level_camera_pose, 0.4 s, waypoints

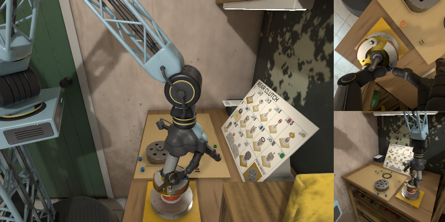R 38 438 436, 1 100 0, 73 -1 68, 14, tips 0 -20 158, 30 120 161, 0 17 160, -30 120 161. Camera 570, -2 46 89, 100 4 0
R509609359501600500573499568014t500500500i500500500m500500500r500500500

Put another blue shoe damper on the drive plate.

R509597360501600500575499566015t500499500i500504496m500502500r500505496
